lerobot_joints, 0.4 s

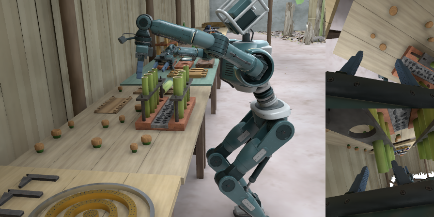R joints 64 74 -56 112 -58 43 -38, 487 -201 977, 44 80 -41, -88 48 -1, 54. L joints 124 38 -110 48 -72 99 10, 585 379 1075, 18 -2 -98, 3 -100 2, 77. Torso joints 263. Base. Camera 546 1765 1350, -4 -95 -30, -100 5 -5
{"right_j1.pos": 64.1, "right_j2.pos": 74.3, "right_j3.pos": -55.6, "right_j4.pos": 112.3, "right_j5.pos": -57.9, "right_j6.pos": 43.3, "right_j7.pos": -38.5, "right_grip.pos": 49, "left_j1.pos": 124.0, "left_j2.pos": 37.6, "left_j3.pos": -110.3, "left_j4.pos": 47.5, "left_j5.pos": -71.8, "left_j6.pos": 98.7, "left_j7.pos": 9.7, "left_grip.pos": 70, "t1.pos": 262.9, "forward.pos": 0.0, "left.pos": 0.0, "turn_left.pos": 0.0}

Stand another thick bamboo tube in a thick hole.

{"right_j1.pos": 71.6, "right_j2.pos": 75.1, "right_j3.pos": -55.6, "right_j4.pos": 105.8, "right_j5.pos": -63.4, "right_j6.pos": 66.8, "right_j7.pos": -35.6, "right_grip.pos": 49, "left_j1.pos": 124.0, "left_j2.pos": 37.6, "left_j3.pos": -110.3, "left_j4.pos": 47.5, "left_j5.pos": -71.8, "left_j6.pos": 98.7, "left_j7.pos": 9.7, "left_grip.pos": 70, "t1.pos": 262.9, "forward.pos": 0.0, "left.pos": 0.0, "turn_left.pos": 0.0}
